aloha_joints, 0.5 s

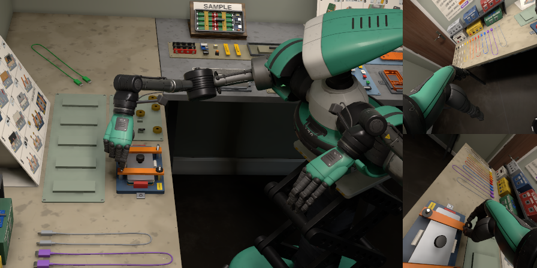R joints 77 30 -39 71 73 -82 -33, 658 -163 70, 3 -1 -100, 53 85 1, 7, tips 15 31 124, 15 62 125, 6 45 64, -10 42 58, -22 41 52. L joints 116 91 -59 127 95 -95 36, 399 327 258, 0 -1 -100, -100 1 0, 96, tips 15 12 123, 21 -106 124, 4 -106 125, -13 -107 122, -28 -104 102. Torso joints 172. Base. Camera 1270 1199 1247, -43 -69 -58, -88 47 10
[2.019, 1.587, -1.035, 2.209, 1.660, -1.653, 0.631, 1.00, 0.015, 0.012, 0.123, 0.021, -0.106, 0.124, 0.004, -0.106, 0.125, -0.013, -0.107, 0.122, -0.028, -0.104, 0.102, 1.339, 0.529, -0.675, 1.241, 1.279, -1.436, -0.575, 0.08, 0.015, 0.031, 0.124, 0.015, 0.062, 0.125, 0.006, 0.045, 0.064, -0.010, 0.042, 0.058, -0.022, 0.041, 0.052, 0.172, 0.000, 0.000, 0.000]

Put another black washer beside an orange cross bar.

[2.019, 1.587, -1.035, 2.210, 1.660, -1.654, 0.631, 1.00, 0.015, 0.012, 0.123, 0.021, -0.106, 0.124, 0.004, -0.106, 0.125, -0.013, -0.107, 0.122, -0.028, -0.104, 0.102, 1.314, 0.535, -0.676, 1.255, 1.272, -1.417, -0.576, 0.00, 0.016, 0.038, 0.123, 0.016, 0.056, 0.123, 0.006, 0.045, 0.064, -0.010, 0.041, 0.058, -0.021, 0.041, 0.053, 0.172, 0.000, 0.000, 0.000]
